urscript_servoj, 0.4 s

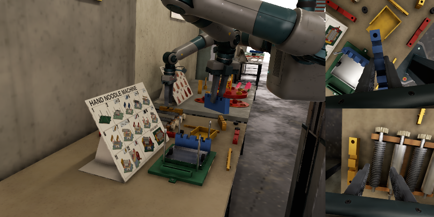R joints 99 61 -123 98 -89 65 50, 572 -448 98, -1 0 -100, 24 97 0, 51. L joints 107 6 -104 138 -97 66 -107, 333 -49 228, 8 -14 -99, -86 -50 1, 22. Torso joints 766. Base. Camera 436 1061 483, 11 -96 -27, -99 -12 5
servoj([1.7297, 1.0599, -2.1390, 1.7135, -1.5463, 1.1382, 0.8718]) # right
rq_move(154) # right
servoj([1.8738, 0.1108, -1.8142, 2.4128, -1.6852, 1.1535, -1.8644]) # left
rq_move(212) # left
set_torso([0.766])
set_base([0.000, 0.000, 0.0000])

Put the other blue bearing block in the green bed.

servoj([1.7173, 1.0625, -2.1422, 1.6835, -1.5500, 1.1212, 0.8435]) # right
servoj([1.9027, 0.4471, -1.9082, 2.4946, -1.7286, 1.1957, -1.7492]) # left
rq_move(254) # left
set_base([0.000, 0.000, 0.0002])
